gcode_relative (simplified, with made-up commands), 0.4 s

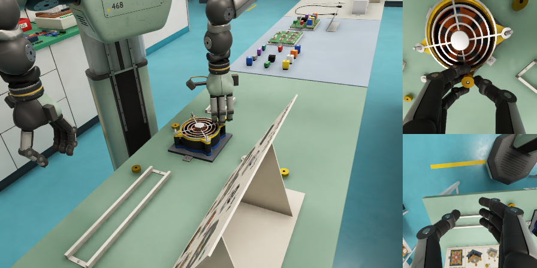R 366 -386 162, -1 0 -100, -41 91 0, 36, tips 0 -28 145, 23 25 146, 0 26 146, -23 26 147. L 401 85 76, 2 -3 -100, -83 56 -3, 18, tips 0 16 143, 23 -8 143, 0 -20 147, -23 -7 143. Base. Camera 1059 -462 573, -68 49 -54, 62 78 -8

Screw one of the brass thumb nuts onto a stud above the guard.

T2 G91 G1 X-1.5 Y3.6 Z0.3 A-0.1 B-0.6 C-38.2 S3.4
T2 M100 (index) 0.0 1.1 0.3
T2 M100 (middle) 0.0 2.6 -0.8
T2 M100 (ring) 0.0 1.5 0.1
